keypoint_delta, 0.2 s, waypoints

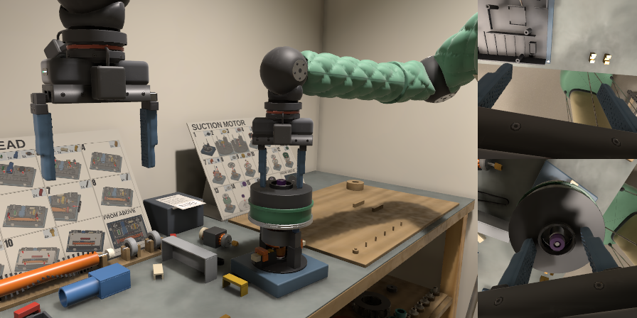R 84 188 775, 1 100 0, 99 -1 -11, 58. L -164 98 488, 0 100 0, 79 0 62, 110. Base. Camera 1204, 0 18 98, 100 -1 0

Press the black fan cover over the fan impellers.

R500500500500501500500501500 L500500500
